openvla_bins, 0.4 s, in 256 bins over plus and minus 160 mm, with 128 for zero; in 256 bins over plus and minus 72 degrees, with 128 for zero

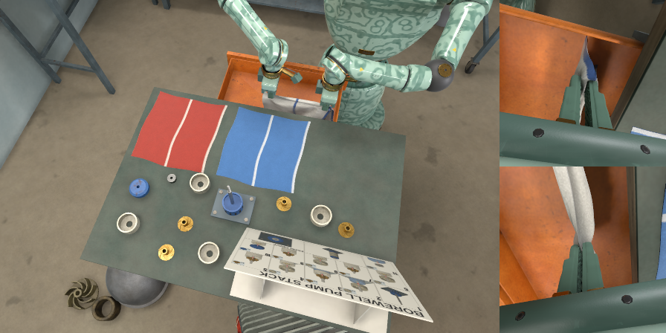R 75 -254 1196, 4 39 92, -23 90 -38, 2. L 260 -209 1174, 3 40 92, -23 89 -38, 7. Base. Camera 1821, -3 -40 -92

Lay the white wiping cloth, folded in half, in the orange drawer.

133 118 147 128 128 128 5 133 119 147 128 128 128 10 128 128 128
